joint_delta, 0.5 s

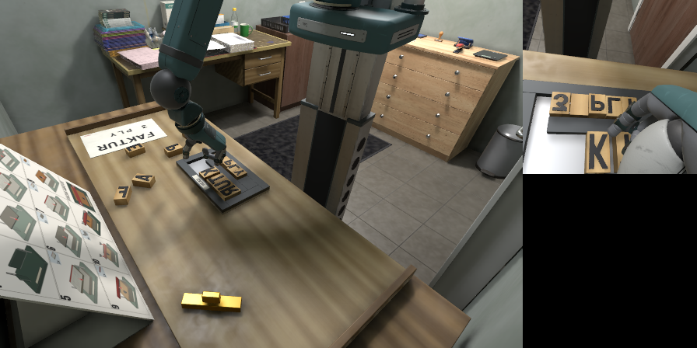R joints 2 70 80 53 -135, 521 -51 87, 7 -43 -90, -74 59 -33, 45, tips 16 6 124, 15 88 125, 7 44 74. Torso joints 892. Camera 894 470 534, -60 -51 -62, -67 74 4

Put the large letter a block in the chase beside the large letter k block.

R521470540356839499t500500500i500499500m500500499
